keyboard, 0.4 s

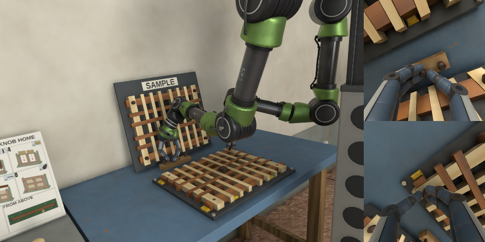R 188 434 1166, -2 100 0, 13 0 -99, 6, tips 0 -12 145, 12 10 146, -12 12 147. L -86 452 1102, 0 100 0, -99 0 -14, 7, tips 0 13 146, 12 -11 147, -12 -12 148. Base. Camera 494, -2 25 97, 100 8 0

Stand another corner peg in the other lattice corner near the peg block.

R> f7 x6 thumb 0 9 -4 index 0 -6 -3 middle 0 -7 -3 L> x7 thumb 0 -3 -2 index 0 1 -2 middle 0 2 -1
